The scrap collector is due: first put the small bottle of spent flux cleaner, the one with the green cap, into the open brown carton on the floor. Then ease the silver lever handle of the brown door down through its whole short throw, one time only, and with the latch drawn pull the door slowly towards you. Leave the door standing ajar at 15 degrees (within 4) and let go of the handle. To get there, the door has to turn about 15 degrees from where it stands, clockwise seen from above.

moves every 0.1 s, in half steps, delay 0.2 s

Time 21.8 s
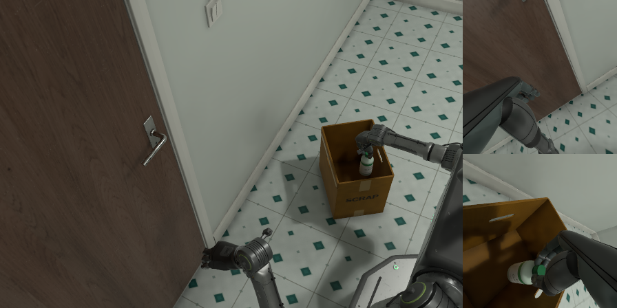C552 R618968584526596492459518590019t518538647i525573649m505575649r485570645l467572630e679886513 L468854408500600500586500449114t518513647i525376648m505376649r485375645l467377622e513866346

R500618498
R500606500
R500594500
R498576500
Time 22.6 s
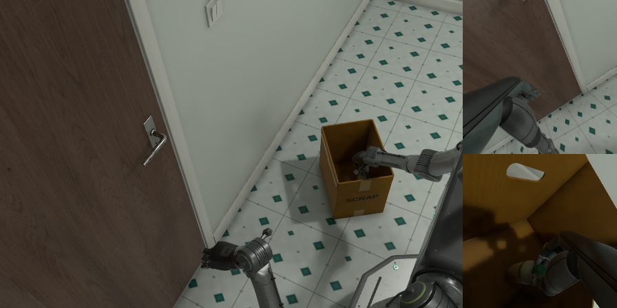C552 R618999584526596493459518590019t518538647i525573649m505575649r485570645l467572630e654887514 L468854408500600500586500449114t518513647i525376648m505376649r485375645l467377622e513866346

hold
hold
hold
hold
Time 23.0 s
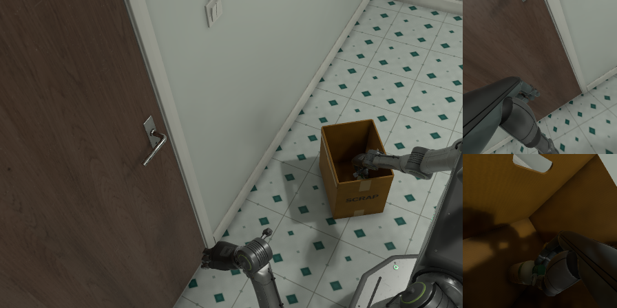C552 R618999584526596493459517590019t518538647i525573649m505575649r485570645l467572630e649885515 L468854408500600500586500449114t518513647i525376648m505376649r485375645l467377622e513866346

Rt500512496i499494498m501493497
R502500498t500504499i500498499m500498499
Rt501500500i500501500m500501500
Rt501500500r500501500l500501500
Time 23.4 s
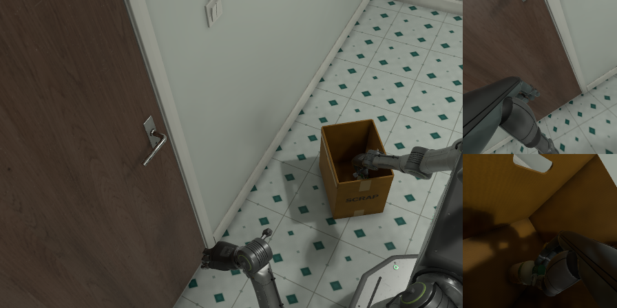C552 R618999584526596493459517590019t518537647i525573648m505575648r485570645l467572630e649885515 L468854408500600500586500449114t518513647i525376648m505376649r485375645l467377622e513866346

Ri500501500m500501500r500502500l500502500
Rt500500499i500501500m500501500
Rt500498500i500504500m500504500r500504500l500504500
R500496500t500493500i500508500m500508500r500508500l500509500
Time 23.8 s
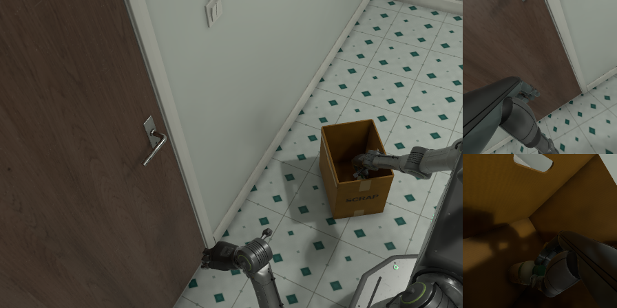C552 R618999584526596493459517590023t518535648i525574648m505577649r485571645l467573630e648885515 L468854408500600500586500449114t518513647i525376648m505376649r485375645l467377622e513866346

Rt500489500i500510500m500508500r500511500l500512500
Rt500489500r500512500l500511500
Rt500496501i500504501l500507500
Rt500501501
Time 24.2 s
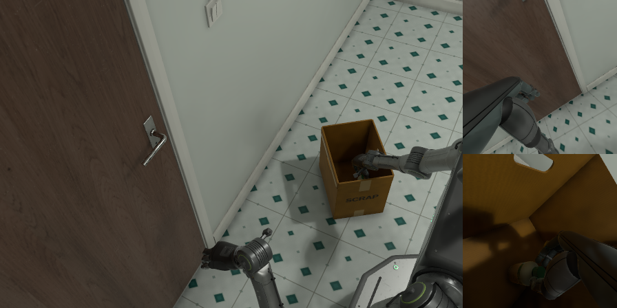C552 R618999584526596493459517590040t518526648i525583648m505585649r485581645l467584630e648885515 L468854408500600500586500449114t518513647i525376648m505376649r485375645l467377622e513866346

R500494500t500503500
R500484500
R502470500
R502454498
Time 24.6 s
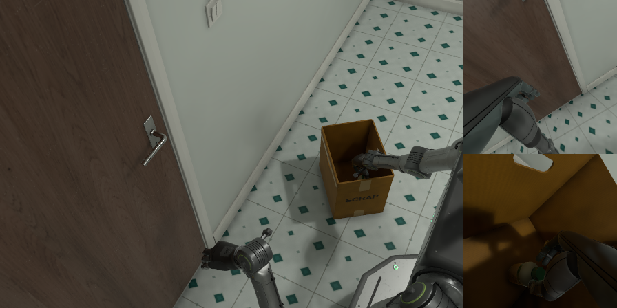C552 R618999584526596493459517590042t518526648i525586649m505586649r485586645l467589630e649886515 L468854408500600500586500449114t518513647i525376648m505376649r485375645l467377622e513866346

R502440498
R500424498
R500408498
R502392498
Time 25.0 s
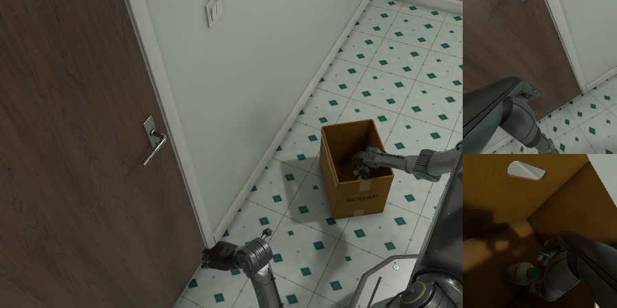C552 R618996584526596494459517590042t518526648i525586649m505586649r485586645l467589630e662888512 L468854408500600500586500449114t518513647i525376648m505376649r485375645l467377622e513866346

R502380498
R502372498
R500368498
R500366498
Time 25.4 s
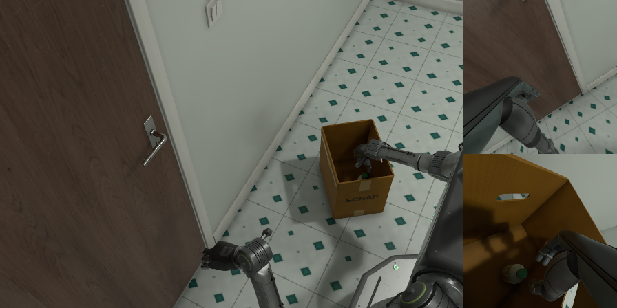C552 R618978584525597494459516590042t518526648i525586649m505586649r485586645l467589630e676888511 L468854408500600500586500449114t518513647i525376648m505376649r485375645l467377622e513866346

R500368498
R502376498
R500388500
R500410500
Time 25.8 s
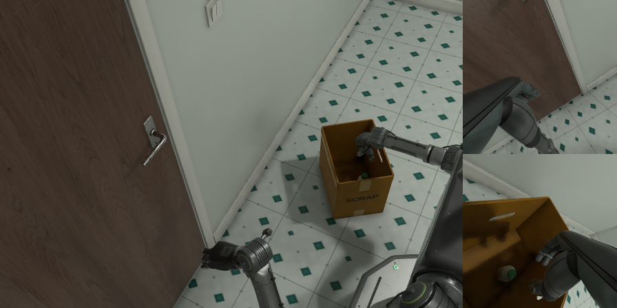C552 R618955584525597494459516590042t518526648i525586649m505586649r485587645l467589630e685883515 L468854408500600500586500449114t518513647i525376648m505376649r485375645l467377622e513866346

R500430500
R500456500
hold
hold
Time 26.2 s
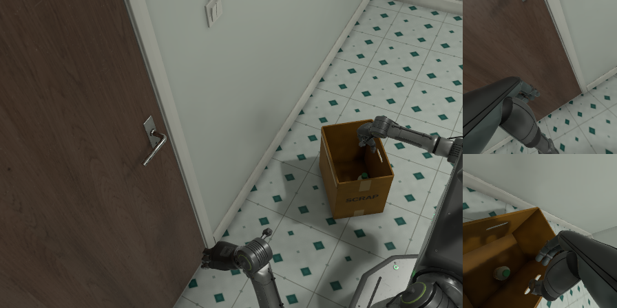C552 R618943584525597494459516590042t518526648i525586649m505586649r485587645l467589630e689879519 L468854408500600500586500449114t518513647i525376648m505376649r485375645l467377622e513866346

hold
hold
L496490504504500506500t500499500i500501500m500501500r500501500l500501500
L490478512506500512500t500496501i500504501m500504500r500505500l500503502
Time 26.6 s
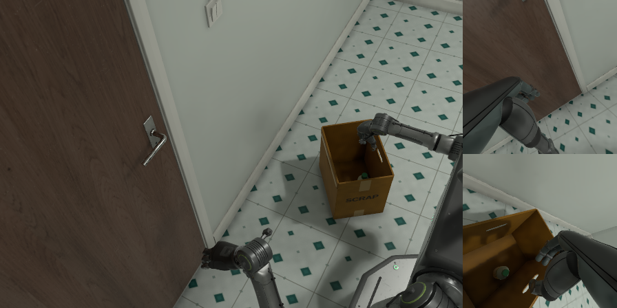C552 R618941584526596493459517590042t518526648i525586649m505586649r485587645l467589630e689879520 L468854408500600500586500449114t518513647i525376648m505376649r485375645l467377622e513866346

L481462527513500520500t500493501i500507501m500508500r500508500l500505503
L475448537517500528500t500490501i500509500m500510500r500510500l500507504
L467436547521498533500t500489500i500510500m500511500r500510500l501507503
L463428551525498539500t500489500i500510500m500511500r500510500l501507503
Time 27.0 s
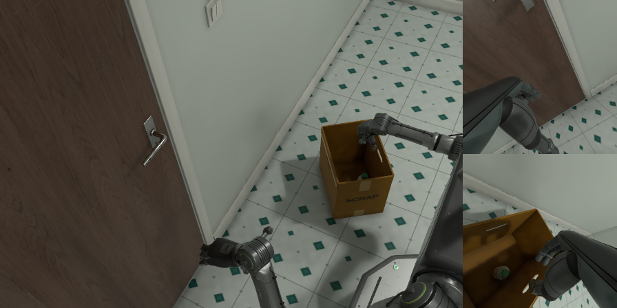C552 R618941584526596493459517590042t518526648i525586649m505586649r485587645l467589630e689879520 L465850412491599505586511450104t518505648i525384650m505383649r485383645l467382625e513865348

L461424555527498543500t500490500i500510500m500511500r500511500l500507503
L461422555527498543500t500490500i500511500m500511500r500511500l500508503
L464422557527498543500t500489500i500511500m500511500r500511500l500509502
L461422555527498545500t500490500i500511500m500511500r500511500l500510501
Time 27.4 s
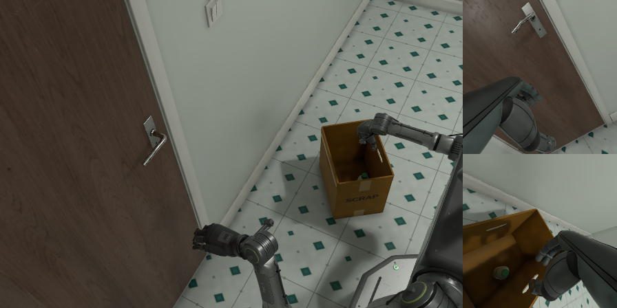C552 R618941584526596493459517590042t518526648i525586649m505586649r485587645l467589630e689879520 L457837421469593519581536454077t518492648i525397649m505397649r485397645l467392629e514866354

L464422557527498545500t500491500i500511500m500511500r500511500l500510500
L463420555527498545500t500491500i500511500m500511500r500511500l500510499
L466420557527498545500t500491500i500506500m500505500r500505500l500510500
L466420557527498545500t500491500i500505500m500505500r500505500l500504500
